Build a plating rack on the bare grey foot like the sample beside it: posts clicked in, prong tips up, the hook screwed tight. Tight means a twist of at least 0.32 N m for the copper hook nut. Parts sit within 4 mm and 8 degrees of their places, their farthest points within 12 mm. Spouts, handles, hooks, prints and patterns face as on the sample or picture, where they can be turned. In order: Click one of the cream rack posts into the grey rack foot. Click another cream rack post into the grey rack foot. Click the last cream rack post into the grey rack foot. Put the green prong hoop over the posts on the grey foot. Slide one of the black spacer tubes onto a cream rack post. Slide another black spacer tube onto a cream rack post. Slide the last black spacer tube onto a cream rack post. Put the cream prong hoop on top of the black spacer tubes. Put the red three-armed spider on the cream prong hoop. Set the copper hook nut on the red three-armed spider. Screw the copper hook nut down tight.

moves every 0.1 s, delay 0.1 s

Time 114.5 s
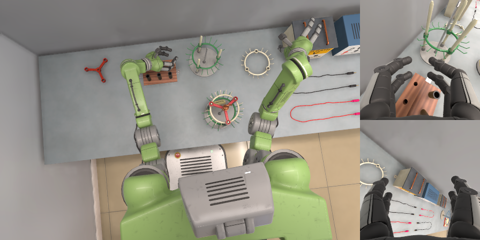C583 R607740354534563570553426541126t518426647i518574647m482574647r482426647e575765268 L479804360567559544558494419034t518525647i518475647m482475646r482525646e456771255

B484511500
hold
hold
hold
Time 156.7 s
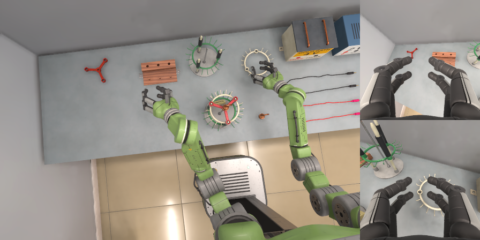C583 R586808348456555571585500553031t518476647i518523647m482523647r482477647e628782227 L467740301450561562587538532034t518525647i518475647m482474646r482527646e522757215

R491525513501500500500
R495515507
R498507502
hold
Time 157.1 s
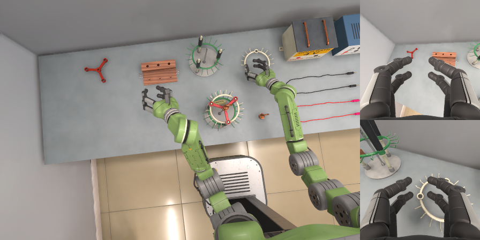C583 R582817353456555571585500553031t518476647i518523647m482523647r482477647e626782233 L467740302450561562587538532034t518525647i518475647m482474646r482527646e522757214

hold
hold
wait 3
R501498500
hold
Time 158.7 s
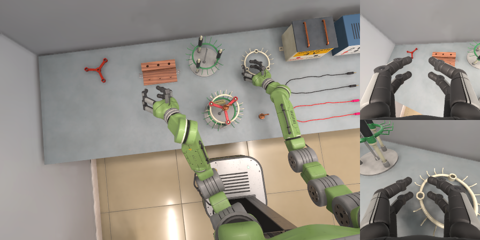C583 R580828356455555571585500553031t518476647i518523647m482523647r482477647e625781237 L467740302450561561587538532034t518525647i518475647m482474646r482527646e522757214

R500502500
hold
hold
Rm500491500r500509500
Rm500482494r500518494
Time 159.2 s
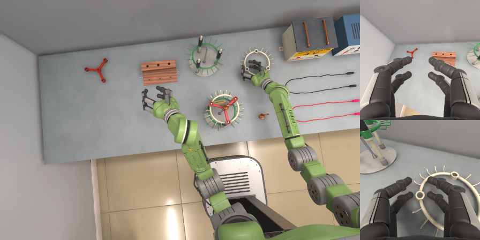C583 R580830356455554571585500553031t518476647i518523647m482523647r482477647e625781238 L467740301450561562587538532034t518525647i518475647m482474646r482527646e522757214

Rm500482494r500518494
Rm500482493r500518493
Rm500482492r500518492
hold
hold
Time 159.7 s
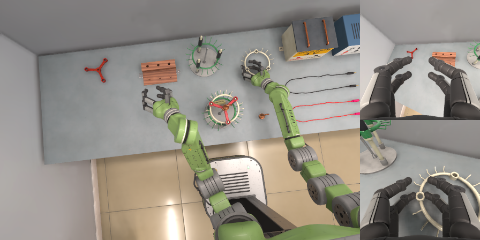C583 R580830356455555571585500553031t518476647i518523647m482516645r482485645e625781238 L467740301450561562587538532034t518525647i518475647m482474646r482527646e522757214

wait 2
R500493499
R500485499
R499473498501499500500
R496462498501498500500
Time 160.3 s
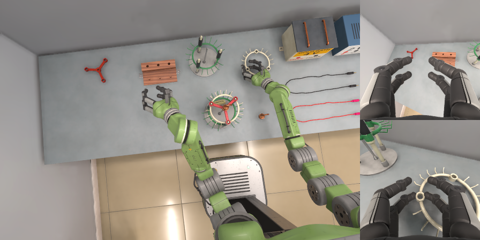C583 R580828356456555571585500553031t518476647i518523647m482516645r482485645e625781237 L467740302450561561587538532034t518525647i518475647m482474646r482527646e522757214

R491453498501497499500
R486449499501495499500
R481450498501494499500
R477451498501494499500
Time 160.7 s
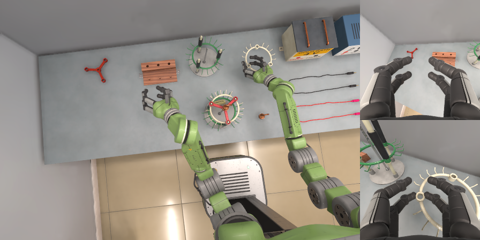C583 R576810356453554570582499557031t518476647i518523647m482516645r482485645e624779237 L467740301450561562587538532034t518525647i518475647m482474646r482527646e522757214

R472453498501495499500
R469455498501495499500
R466459497501494499500
R464462497501494499500e484486516
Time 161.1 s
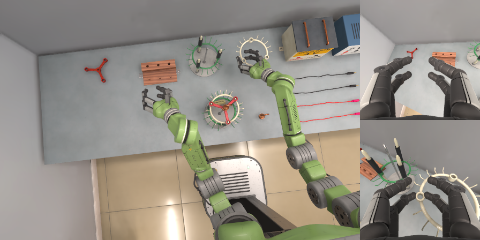C583 R565790355448554567578497563031t518476647i518523647m482516645r482485645e620774241 L467740302450561561587538532034t518525647i518475647m482474646r482527646e522757214

R460465497501494499500e481485516
R457469497502494498500e479483515
R454473497502493498500e477480514
R453479496501493499500e477481515 Le500499501
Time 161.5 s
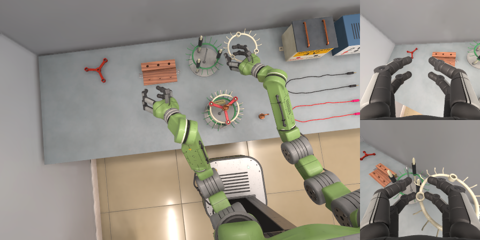C583 R548776354444554563572494569031t518476647i518523647m482516645r482485645e612767248 L467740301450561561587538532034t518525647i518475647m482474646r482527646e522757215

R451485496501493499500
R450492497502493499500
R453499497502493499500
R461505497501494499500
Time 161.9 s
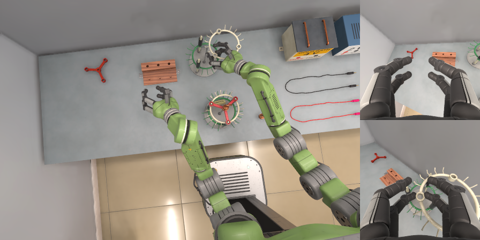C583 R526770353439554558564492576031t518476647i518523647m482516645r482485645e602759253 L466740301450561561587538532034t518525647i518475647m482474646r482527646e522757215

R473507498501495499500
R485506498
R495503498501498500500
hold
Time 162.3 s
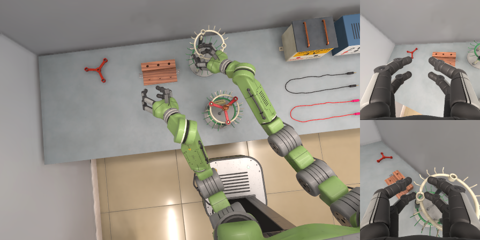C583 R513772353436554554559490580031t518476647i518523647m482516645r482485645e596754256 L466740302450561561587538532034t518525647i518475647m482474646r482527646e522757215

hold
hold
hold
hold
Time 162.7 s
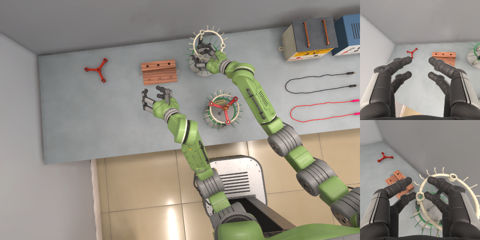C583 R513773353435554554558490581031t518476647i518523647m482516645r482485645e596754256 L466740301450561562587538532034t518525647i518475647m482474646r482527646e522757215

R501503500500501500500
R500507501499501500500
R500511501499501501500
R500512501499501501500
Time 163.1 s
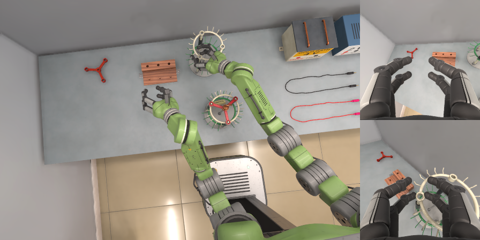C583 R512775353435554554559491580031t518476647i518523647m482516645r482485645e595754256 L466740301450561562587538532034t518525647i518475647m482474646r482527646e522757215

R501515499499501500500
R501513499
R502514498
R502513499
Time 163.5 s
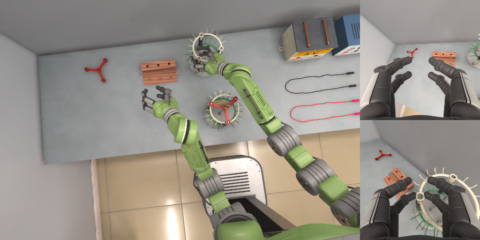C583 R512781354436555554560492580031t518476647i518523647m482516645r482485645e595755256 L466740301450561562587538532034t518525647i518475647m482474646r482527646e522757215

R502511499
R501510499
R501509499
R501506499
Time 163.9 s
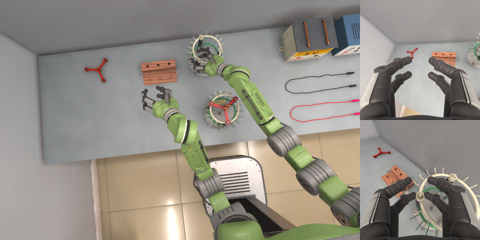C583 R512787354436555554560492580031t518476647i518523647m482516645r482485645e596756256 L466740301450561562587538532034t518525647i518475647m482474646r482527646e522757215

R502502499
R502500498
hold
hold
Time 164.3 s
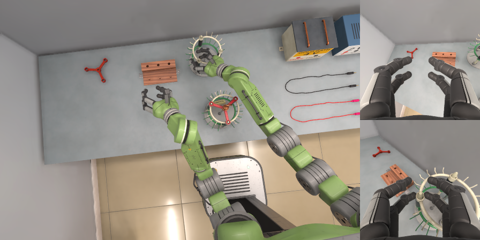C583 R512788354436555554560492580031t518476647i518523647m482516645r482485645e596756256 L466740301450561562587538532034t518525647i518475647m482474646r482527646e522757215

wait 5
Rm500510500r500489500
Rm500510499r500491498
hold
Rm500507500r500493500
Rm500501501r500498502
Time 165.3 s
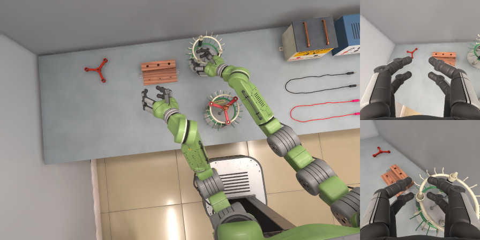C583 R512788354436555554560492580031t518476647i518523647m482524644r482478643e596756256 L466740301450561562587538532034t518525647i518475647m482474646r482527646e522757215

Rm500498502r500500503
Rr500502502
hold
Rr500502501
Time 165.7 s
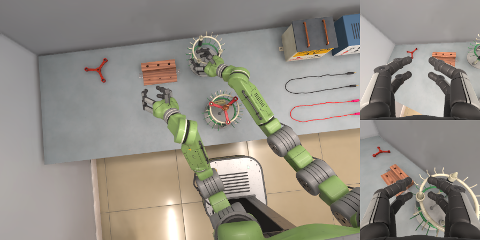C583 R512788354436555554560492580031t518476647i518523647m482524646r482475646e596756256 L466740301450561562587538532034t518525647i518475647m482474646r482527646e522757215

hold
hold
R502493498t500498500i500503500m500503500r500497500
R503485498
R503474497i500502500
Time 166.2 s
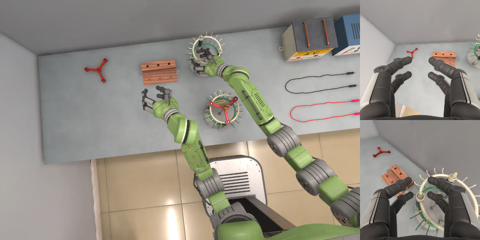C583 R512787353436555554560492580034t518475647i518525647m482524646r482476647e596756255 L466740301450561562587538532034t518525647i518475647m482474646r482527646e522757215

R504468495500501500500
R504468490499505501500
R505473484498509501500
R506476473498513501500
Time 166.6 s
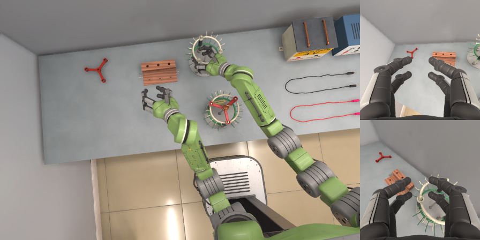C583 R514775351438555556564493577036t518474647i518526647m482526646r482474647e596756254 L466740301450561561587538532034t518525647i518475647m482474646r482527646e522757215

R507477465497516501500
R507480463497516501500
R506483467498514501500
R505490476498510501500
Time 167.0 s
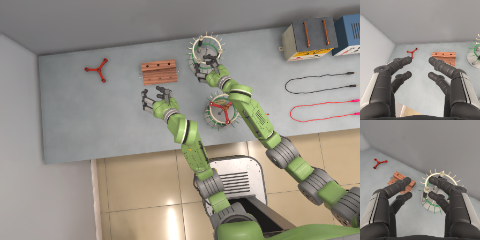C583 R516766337450556566579497562036t518474647i518526647m482526646r482474647e595760244 L466740301450561562587538532034t518525647i518475647m482474646r482527646e522757215

R503494485499507501500
R502497493
hold
hold
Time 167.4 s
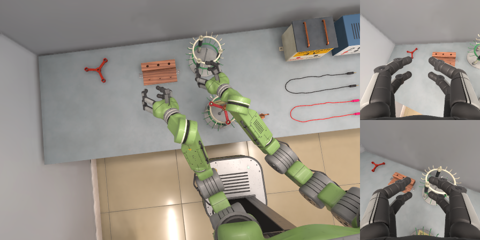C583 R517764332455556570584498555036t518474647i518526647m482526646r482474647e595761239 L466740302450561562587538532034t518525647i518475647m482474646r482527646e522757215

hold
hold
B501503500
B503508500
B505515500
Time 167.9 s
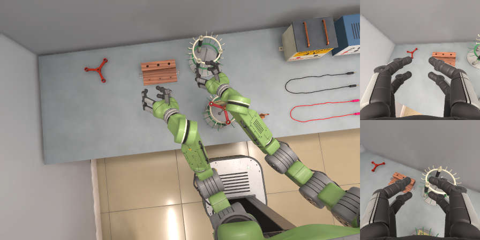C583 R517763332455556570584498555036t518474647i518526647m482526646r482474647e594761239 L466740301450561562587538532034t518525647i518475647m482474646r482527646e522757215

B507522500
B508528500
B510534500
B512539500
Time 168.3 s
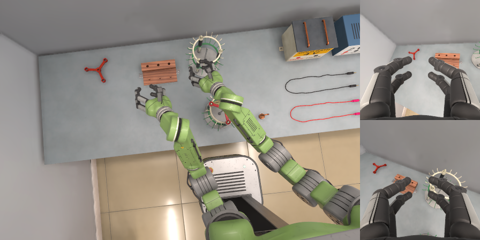C583 R509764334455556569584499555036t518474647i518526647m482526646r482474647e585761241 L458740303450561561586538532034t518525647i518475647m482474646r482527646e513757216

B514543500
B515547500
B517552500
B518555500
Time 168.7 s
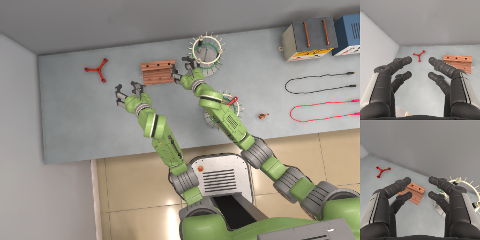C583 R490763337455556569583498555036t518474647i518526647m482526646r482474647e567761244 L439740307450561562587538532034t518525647i518475647m482474646r482527646e494757220

B518558500
B519561500
B520563500
B520563500
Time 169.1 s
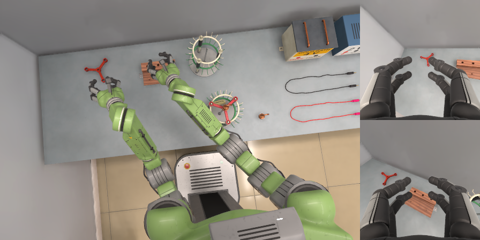C583 R465764342455556569584498555036t518474647i518526647m482526646r482474647e542761249 L414740312450561561587538532034t518525647i518475647m482474646r482527646e469757225

B520563500
B520564500
B520563500
B519561500
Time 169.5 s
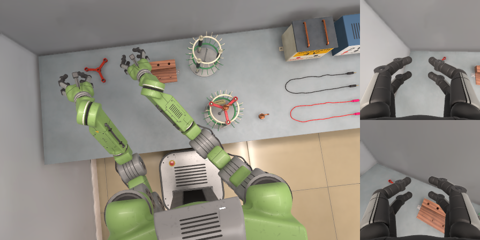C583 R437764348455556569584498555036t518474647i518526647m482526646r482474647e514761254 L386740317450561562587538532034t518525647i518475647m482474646r482527646e441757230

B519558500
B518556500
B517553499
B515549499
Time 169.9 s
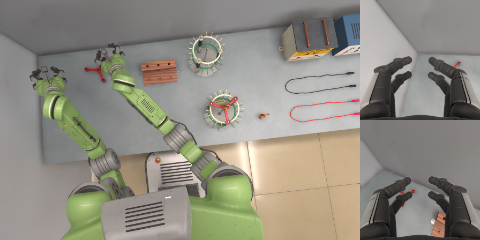C583 R411764353456556569584498555036t518474647i518526647m482526646r482474647e488761259 L360740322450561562587538532034t518525647i518475647m482474646r482527646e416757235

B514545500
B512540501
B511534500
B509528500
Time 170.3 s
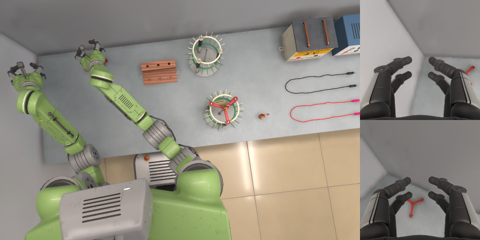C583 R391764356456556570584498555036t518474647i518526647m482526646r482474647e468761263 L340740326450561562587538532034t518525647i518475647m482474646r482527646e395757239

B507523500
B505517500
B503510500
hold
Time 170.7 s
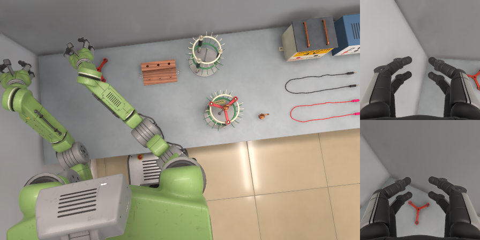C583 R380764358456557570584498555036t518474647i518526647m482526646r482474647e458762265 L329740328450561562587538532034t518525647i518475647m482474646r482527646e385757241

hold
hold
R502504498
R500512497500501500500
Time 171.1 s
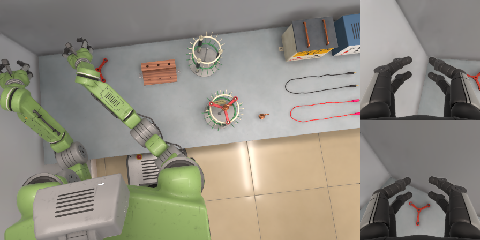C583 R380763358455556570584498555036t518474647i518526647m482526646r482474647e457761265 L329740328450561562587538532034t518525647i518475647m482474646r482527646e384757241

R500525495500502500500
R502535494500502500500
R504544492500503500500
R505546491500503501500
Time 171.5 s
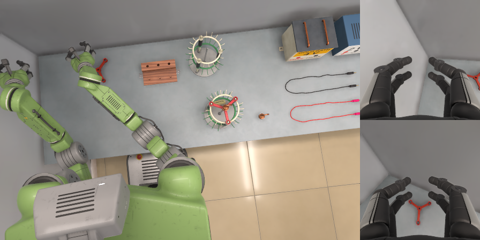C583 R380774357457557570585498553036t518474647i518526647m482526646r482474647e458766262 L328741328450561562587538532034t518525647i518475647m482474646r482527646e384757241

R505549490499503501500
R504550491499503501500
R503550492500503500500
R502550493500503500500
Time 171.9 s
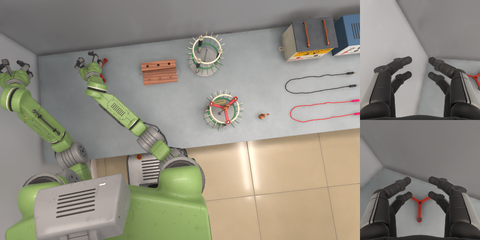C583 R381794354460557572587500549036t518474647i518526647m482526646r482474647e462773257 L329740328450561562587538532034t518525647i518475647m482474646r482527646e384757241

R501545496500503500500
R501539498500502501500
R501528499500501501500
R501517499
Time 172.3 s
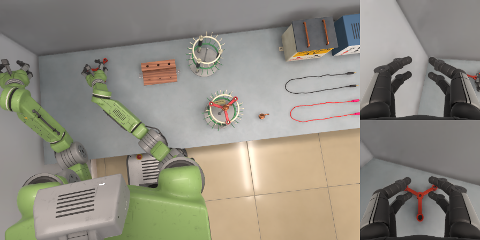C583 R382814352463557573589500546036t518474647i518526647m482526646r482474647e463776255 L328740328450561562587538532034t518525647i518475647m482474646r482527646e384757241

R501507499500501500500
hold
R501499499500500500500
hold
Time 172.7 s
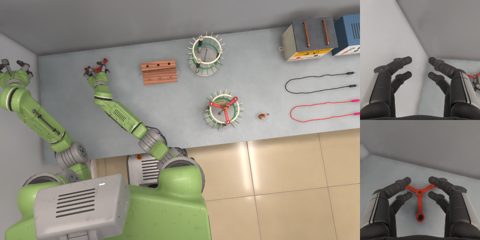C583 R382819352463557573590500545036t518474647i518526647m482526646r482474647e463777255 L329740328450561562587538532034t518525647i518475647m482474646r482527646e384757241

hold
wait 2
R501499500
R500499500
hold
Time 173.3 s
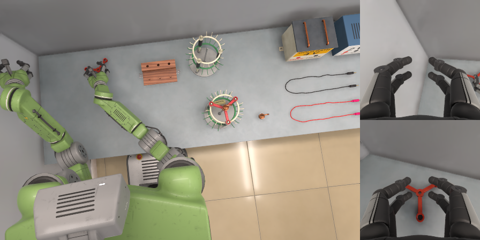C583 R382819352463557573589500545036t518474647i518526647m482526646r482474647e463777255 L329740328450561562587538532034t518525647i518475647m482474646r482527646e384757241

hold
hold
R500504501
R499510503
R497518505
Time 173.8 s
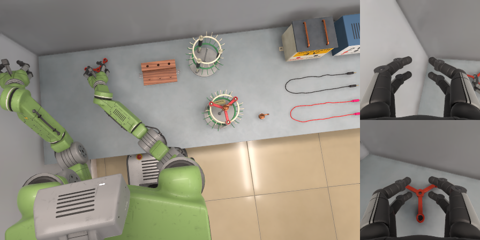C583 R381820352463557573589500545036t518474647i518526647m482526646r482474647e462777255 L329740328450561562587538532034t518525647i518475647m482474646r482527646e384757241

R497523506
R498519505
R499514503
hold
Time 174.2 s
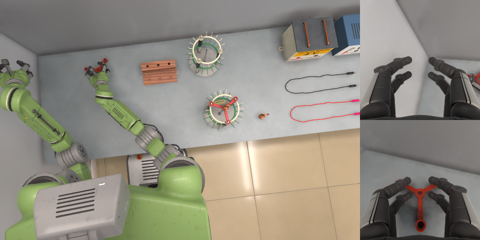C583 R380828355463557573589500545036t518474647i518526647m482526646r482474647e459775259 L328740328450561562587538532034t518525647i518475647m482474646r482527646e384757241

R501501499
R501499499
hold
Rm500490500r500510500
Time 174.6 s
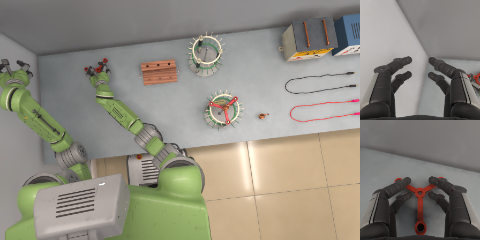C583 R379830356463557573589500545036t518474647i518526647m482526646r482474647e458775259 L329740328450561562587538532034t518525647i518475647m482474646r482527646e384757241

R501499499m500483495r500518495
Rm500482494r500519494
Rm500482493r500518493
Rm500482492r500518492
